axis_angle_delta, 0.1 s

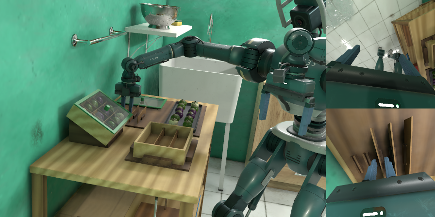R 400 -613 797, 0 0 -100, -67 75 0, 22. L 476 223 1030, 0 0 -100, 0 -100 0, 110. Base. Camera 1286 724 1318, -61 -74 -30, -79 61 9

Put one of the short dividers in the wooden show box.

right position: 0.0 0.0 0.1; gripper: 0.0
base: 0.0 0.0 0.0
